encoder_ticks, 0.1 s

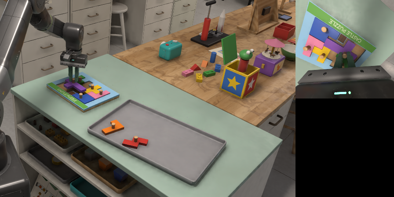R joints -50 63 56 0 60 -4, 529 457 68, 0 0 -100, -81 59 0, 14. Torso joints 476. Base. Camera -29 -978 919, 48 71 -52, 86 -50 11
1481,2767,2690,2052,2734,1998,14,476,0,0,2048

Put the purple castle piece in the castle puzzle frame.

1481,2772,2690,2052,2731,2001,0,476,0,0,2048
